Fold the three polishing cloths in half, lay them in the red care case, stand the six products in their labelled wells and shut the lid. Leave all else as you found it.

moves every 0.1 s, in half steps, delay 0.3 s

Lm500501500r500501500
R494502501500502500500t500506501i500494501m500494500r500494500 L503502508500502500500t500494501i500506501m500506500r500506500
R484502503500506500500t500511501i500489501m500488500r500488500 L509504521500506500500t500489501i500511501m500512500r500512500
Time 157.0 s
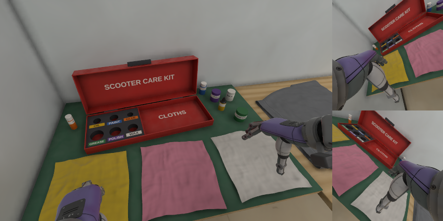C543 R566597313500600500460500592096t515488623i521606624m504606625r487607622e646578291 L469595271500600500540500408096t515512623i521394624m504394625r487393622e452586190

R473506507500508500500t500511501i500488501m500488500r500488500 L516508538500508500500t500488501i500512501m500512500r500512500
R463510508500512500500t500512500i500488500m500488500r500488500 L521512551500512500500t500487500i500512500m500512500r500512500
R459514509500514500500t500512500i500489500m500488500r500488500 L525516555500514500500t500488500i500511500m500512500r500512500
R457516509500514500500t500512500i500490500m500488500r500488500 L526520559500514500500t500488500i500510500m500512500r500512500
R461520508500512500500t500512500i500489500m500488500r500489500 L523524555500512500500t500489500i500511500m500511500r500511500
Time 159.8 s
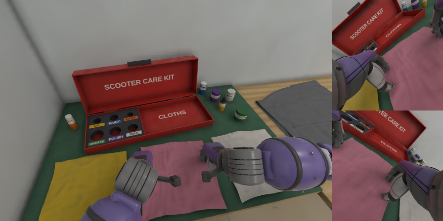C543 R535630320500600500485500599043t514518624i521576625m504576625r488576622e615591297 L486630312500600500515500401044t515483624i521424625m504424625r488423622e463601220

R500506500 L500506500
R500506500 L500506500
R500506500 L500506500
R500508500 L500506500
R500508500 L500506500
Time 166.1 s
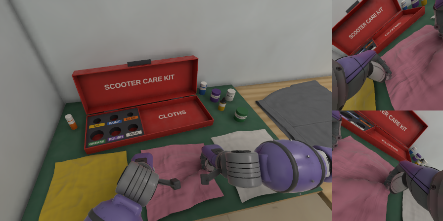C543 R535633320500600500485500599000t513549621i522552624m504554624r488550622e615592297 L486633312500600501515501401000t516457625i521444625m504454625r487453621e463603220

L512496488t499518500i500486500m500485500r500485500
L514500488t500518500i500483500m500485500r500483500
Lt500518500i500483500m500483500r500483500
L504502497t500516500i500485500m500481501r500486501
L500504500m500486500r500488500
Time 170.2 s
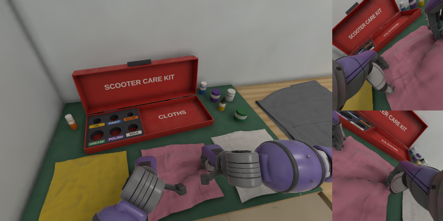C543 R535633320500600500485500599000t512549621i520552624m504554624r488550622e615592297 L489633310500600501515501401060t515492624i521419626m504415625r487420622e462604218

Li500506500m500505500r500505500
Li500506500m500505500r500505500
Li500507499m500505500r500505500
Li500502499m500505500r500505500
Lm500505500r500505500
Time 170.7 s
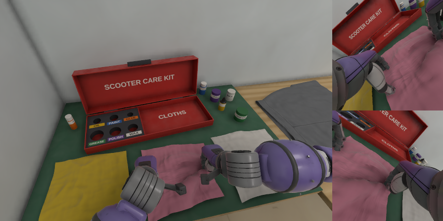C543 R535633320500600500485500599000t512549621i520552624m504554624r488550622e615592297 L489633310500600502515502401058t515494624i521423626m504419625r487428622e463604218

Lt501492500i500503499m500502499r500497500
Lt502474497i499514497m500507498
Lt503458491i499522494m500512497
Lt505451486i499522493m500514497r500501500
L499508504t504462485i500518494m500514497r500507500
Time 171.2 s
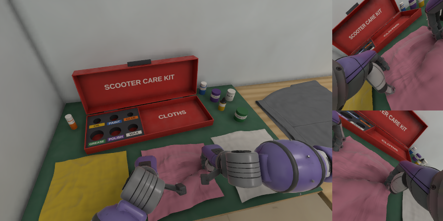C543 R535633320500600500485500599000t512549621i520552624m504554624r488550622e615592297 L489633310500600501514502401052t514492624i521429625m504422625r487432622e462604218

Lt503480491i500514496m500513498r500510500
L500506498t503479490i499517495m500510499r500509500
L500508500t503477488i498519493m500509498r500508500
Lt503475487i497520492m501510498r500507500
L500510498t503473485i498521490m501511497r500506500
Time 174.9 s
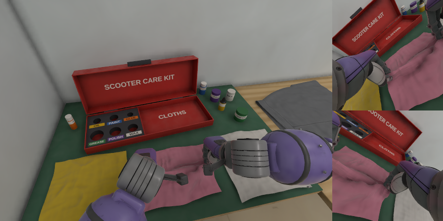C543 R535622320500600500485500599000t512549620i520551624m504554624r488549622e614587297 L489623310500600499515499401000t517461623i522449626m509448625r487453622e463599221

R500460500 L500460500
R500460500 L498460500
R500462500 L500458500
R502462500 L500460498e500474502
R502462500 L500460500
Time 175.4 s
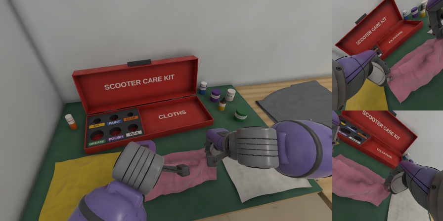C543 R535612320500600500485500599000t512549620i520551624m504554624r488549622e613582297 L489613310500600499515499401000t517461623i522449626m509448625r487453622e464595223

R500462500 L498460500
R500460500e495468495 L500460500
R500464500e499462494 L500462500502500500500
R502466502e499466492 L500466500
R500474502 L498474500
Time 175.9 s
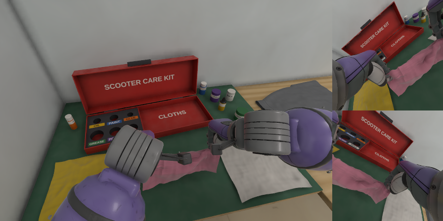C543 R535602320500600500485500599000t512549620i520551624m504554624r488549622e612577296 L489603310500600499515499401000t517461623i522449626m509448625r487453622e465589225

R500484500 L498484500
hold
L500496498
hold
L500500500
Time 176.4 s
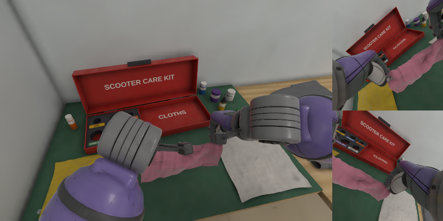C543 R536595320500600500485500599000t512549620i520551624m504554624r488549622e612570294 L488595310500600500515500401000t517461623i522450626m509448625r487453622e466585226

hold
hold
hold
hold
hold
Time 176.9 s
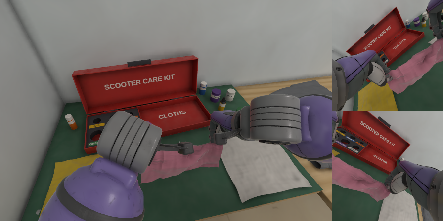C543 R536595320500600500485500599000t512549620i520551624m504554624r488549622e612570294 L488595310500600500515500401000t517461623i522450626m509448625r487453622e466585226

hold
hold
hold
hold
hold
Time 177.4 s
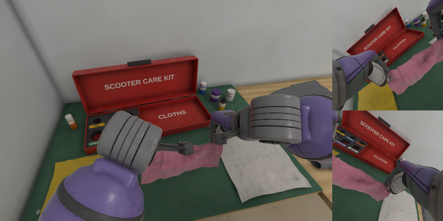C543 R536596320500600500485500599000t512549620i520551624m504554624r488549622e612570294 L488595310500600500515500401000t517461623i522450626m509448625r487453622e466585226

hold
hold
hold
hold
hold
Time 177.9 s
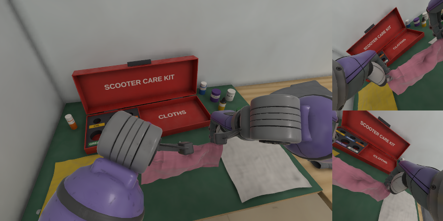C543 R536596320500600500485500599000t512549620i520551624m504554624r488549622e612570294 L488595310500600500515500401000t517461623i522450626m509448625r487453622e466585226

hold
hold
hold
hold
B503500499
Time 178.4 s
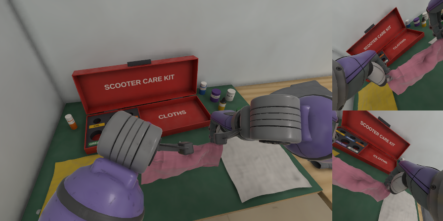C543 R536596320500600500485500599000t512549620i520551624m504554624r488549622e612570294 L488595310500600500515500401000t517461623i522450626m509448625r487453622e466585226

B513501495
R500500502 B528501489
R499504506498500498500 B543502483
Lm496513493 B552502479
B556502477
B553502478
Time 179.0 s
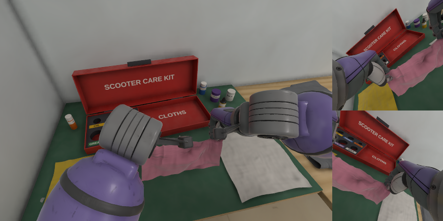C543 R536595324500600501487499599000t512549620i520551624m504554624r488549622e611570299 L488595315500600500513500401000t517461623i522450626m509448625r487454622e464585233

B542502483
B527501489
hold
hold
hold
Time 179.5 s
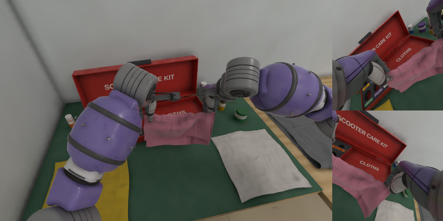C543 R535596353500600499494501600000t512549620i520551624m504554624r488549622e609570320 L487596347500600499506499400000t516461623i522450626m505447626r487453622e458585265

hold
R499502504
hold
hold
hold
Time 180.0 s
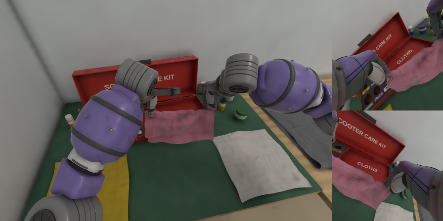C543 R536595355500600500495500600000t512549620i520551624m504554624r488549622e609570322 L488595349500600500505500400000t516461623i522450626m505447626r487453622e457585268

hold
hold
hold
hold
hold
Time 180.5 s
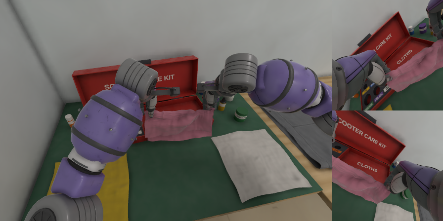C543 R536595355500600500495500600000t512549620i520551624m504554624r488549622e609570322 L488595349500600500505500400000t516461623i522450626m505447626r487453622e457585268

hold
hold
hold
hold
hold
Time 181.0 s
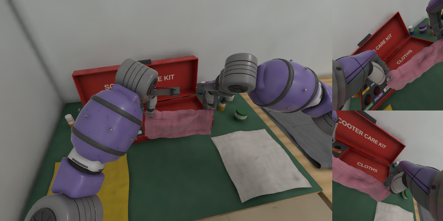C543 R536595355500600500495500600000t512549620i520551624m504554624r488549622e609570322 L488595350500600500505500400000t516461623i522450626m505447626r487453622e457585269

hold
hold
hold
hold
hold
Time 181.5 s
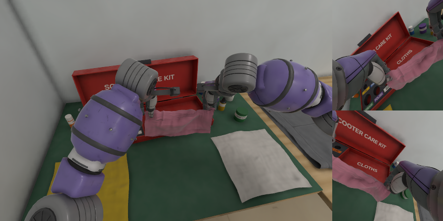C543 R536595355500600500495500600000t512549620i520551624m504554624r488549622e609570322 L488595349500600500505500400000t516461623i522450626m505447626r487453622e457585269

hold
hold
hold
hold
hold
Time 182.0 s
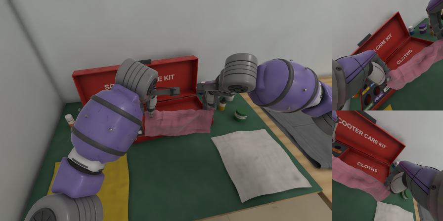C543 R536595355500600500495500600000t512549620i520551624m504554624r488549622e609570322 L488595349500600500505500400000t516461623i522450626m505447626r487453622e457585269

R503504504500496500500 L504504497500496500500
R507510507500492500500 L509510494500492500500
R512518512500488500500 L515518493500488500500
R515522516500484500500 L517522493500484500500
R513524518500484500500 L517524495500484500500
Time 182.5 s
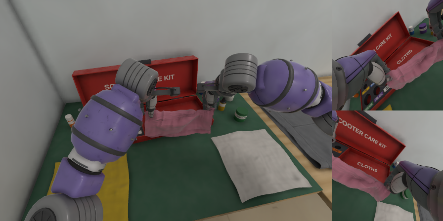C543 R536596355500600500494500600000t512549620i520551624m504554624r488549622e609570322 L488596349500600500506500400000t516461623i522450626m505447626r487453622e457585268

R511522518500486500500 L516524497500486500500
R509524519500488500500 L514522500500488500500
R508524521500490500500 L513524504500490500500
R506524523 L510524509
R502522524 L506522511
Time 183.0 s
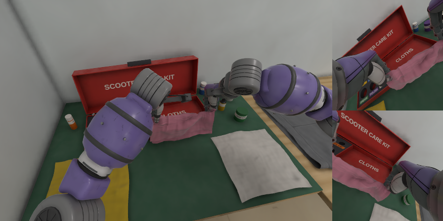C543 R539601359500600500482500598000t512549620i520551624m504554624r488549622e615574323 L492601348500600500519500402000t517461623i522450626m505447626r487453622e458587269

R498520525 L501520516
R498518525 L497520521
R498518525 L496518525
R496516523 L494514527
R494516523 L492514528
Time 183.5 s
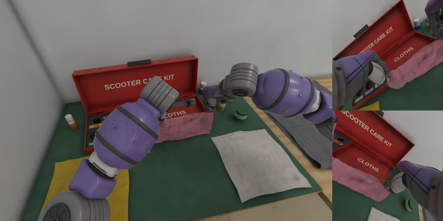C543 R540607365500600499477501597000t512549620i520551624m504554624r488549622e617578323 L494607350500600500523500403000t517461623i522450626m505447626r487453622e459590271

R494516523 L492516528
R494516525 L492518528
R494516525 L492518528
R492518528 L492516528
R492516528 L492516526
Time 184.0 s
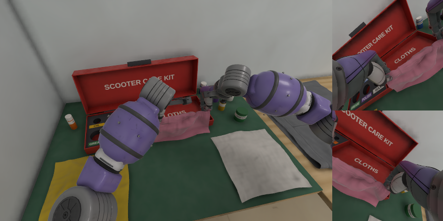C543 R539611372500600499477501597000t512549620i520551624m504554624r488549622e614580324 L493611357500600500523500403000t517461623i522450626m505447626r487453622e462592274

R492516526 L492516526
R492516526 L492516526
R492518526 L492516526
R490516526 L490516526e512496510
R492516526 L492516528
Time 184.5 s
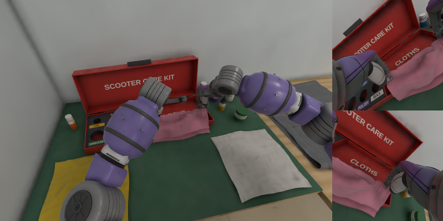C543 R537616379501600499477501597000t512549620i520551624m504554624r488549622e610582324 L491616364500600500523500403000t517461623i522450626m505447626r487453622e465593276

R492516528 L492516528
R492516528 L492518526
R492516526 L490516526
R492516526 L490516526
R492518526 L492516526
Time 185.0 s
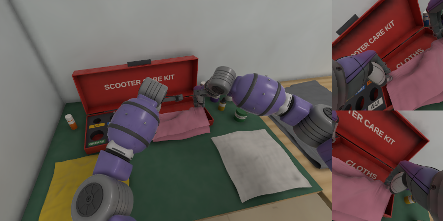C543 R535620385500600499477501597000t512549620i520551624m504554624r488549622e605584325 L489620371500600500523500403000t517461623i522450626m505447626r487453622e469593280

R490518528 L492516528
R492516528 L492516526
R492516528 L492516528
R492516526 L492516526
R492514526 L492514526
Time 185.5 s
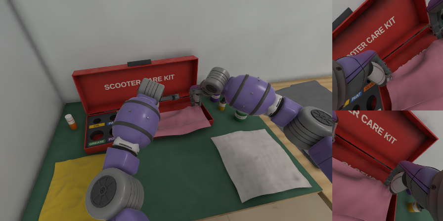C543 R533625392500600499477501597000t512549620i520551624m504554624r488549622e598586324 L486625378500600500523499403000t517461623i522450626m505447626r487453622e475593283

R491512522 L492512524
R493510517 L495510519
R496508513 L496508513
R499504506
hold
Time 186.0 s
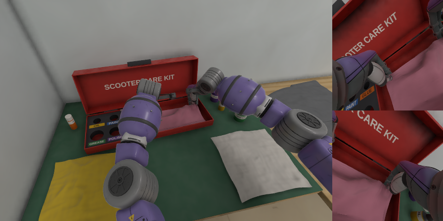C543 R531628399500600499477501597000t512549620i520551624m504554624r488549622e590587323 L484628384500600500523500403000t517461623i522450626m505447626r487453622e483592288

hold
hold
hold
R502500498 L502500498
R503500493 L503500493
R504498489 L502498488
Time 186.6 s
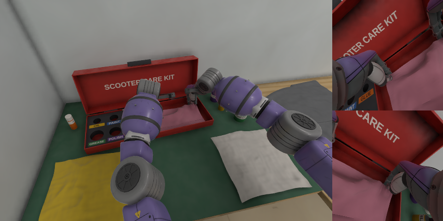C543 R530629401500600500477500597000t512549620i520551624m504554624r488549622e587587322 L484629387500600500523500403000t517461623i522450626m505447626r487453622e486592289

R504498485 L504498485
R505498483500500502500 L505498483
R505500483 L505500483
R506500485 L506500485
R506498485 L504500485
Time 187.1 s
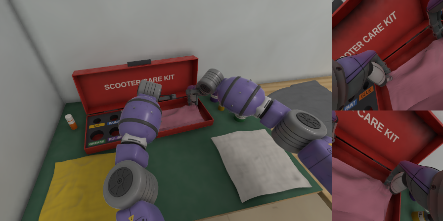C543 R531629398500600500477500597000t512549620i520551624m504554624r488549622e591587323 L485629384500600500523500403000t517461623i522450626m505447626r487453622e482593287

R504498487 L504498487
R503498491 L503498491
hold
hold
hold
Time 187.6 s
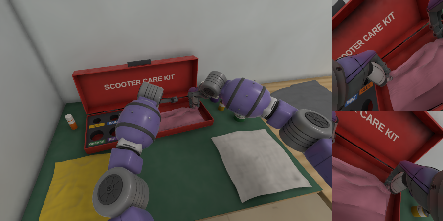C543 R532629395500600500477500597000t512549620i520551624m504554624r488549622e597588324 L486629380500600500523500403000t517461623i522450626m505447625r487454622e477595284

hold
R502492498 L500492498
R501484494 L501484494
R503476491502500500500 L503474491
R504470489 L502470489e489482494
R506466487 L504468485
R506466485 L503468483
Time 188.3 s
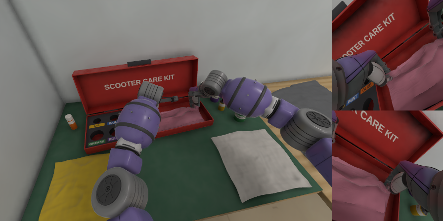C543 R532627394500600500477500597000t512549620i520551624m504554624r488549622e598587324 L486627380500600500523500403000t517461623i522450626m505447625r487454622e476595284

R505470483 L503468483
R505472483 L505470483
R507472481 L507470481
R507472479 L507472479
R506474477 L506474477
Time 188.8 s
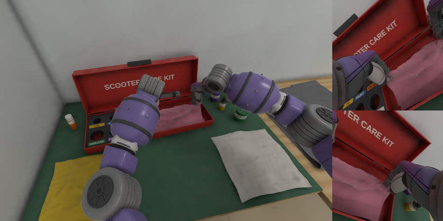C543 R533619390500600501477499597000t512549620i520551624m504554624r488549622e602583324 L487619376500600500523500403000t517461623i522450626m505447625r487454622e473591282

R508476476 L508476476
R508478476 L508478476
R507480479 L506482477
R505486481 L505486481
R504490487 L502490488
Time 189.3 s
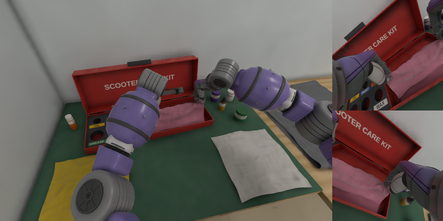C543 R535612384500600501477499597000t512549620i520551624m504554624r488549622e606580324 L489612370500600500523500403000t517461623i522450626m505447625r487454622e470589280

R503496493 L501494494
hold
hold
hold
hold
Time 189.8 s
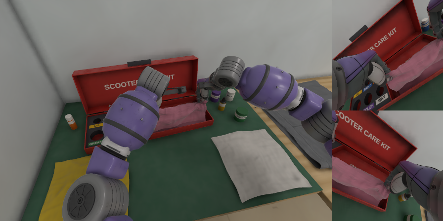C543 R536609380500600501477499597000t512549620i520551624m504554624r488549622e609578324 L490609366500600500523500403000t517461623i522450626m505447625r487454622e467588278

hold
hold
hold
hold
hold
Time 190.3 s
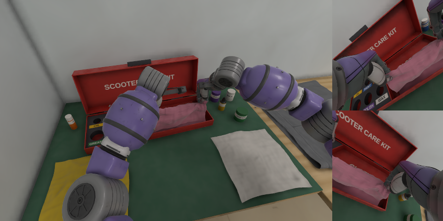C543 R536609380500600501477499597000t512549620i520551624m504554624r488549622e609579324 L490609366500600500523500403000t517461623i522450626m505447625r487454622e467588278

hold
hold
R501500496 L503502495
R504500489498500498500 L504502489
R508502485 L507504483
